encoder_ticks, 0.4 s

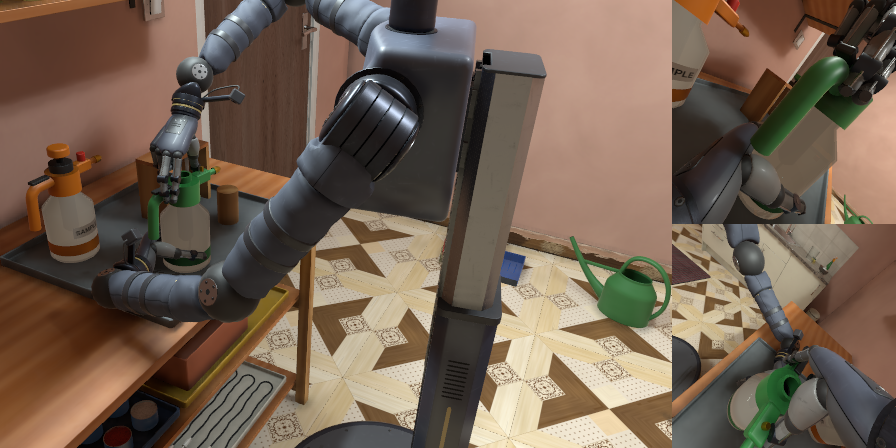R joints 110 32 -130 104 -46 28 132, 474 -58 1011, -3 0 -100, 8 100 0, 96, tips 11 -13 122, 24 104 125, 11 107 125, -10 40 66, -21 39 59. L joints 32 7 -38 46 117 -72 -33, 469 -60 878, -65 -73 -21, -72 68 -14, 95, tips 13 3 125, 21 -111 119, 4 -102 126, -12 -102 123, -28 -105 101. Torso joints 781. Base. Camera -32 962 1558, 16 -86 -49, -97 -21 6
3296,2416,564,3227,1527,2368,3551,96,11,-13,122,24,104,125,11,107,125,-10,40,66,-21,39,59,2407,2129,1618,2575,3374,1224,1675,95,13,3,125,21,-111,119,4,-102,126,-12,-102,123,-28,-105,101,781,0,0,2048

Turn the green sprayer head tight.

3252,2425,619,3188,1541,2447,3451,79,15,0,124,24,92,125,6,94,125,-10,40,66,-22,40,58,2388,2136,1626,2601,3375,1253,1678,81,14,-30,127,21,-104,122,4,-77,125,-12,-97,124,-28,-105,101,781,0,0,2048
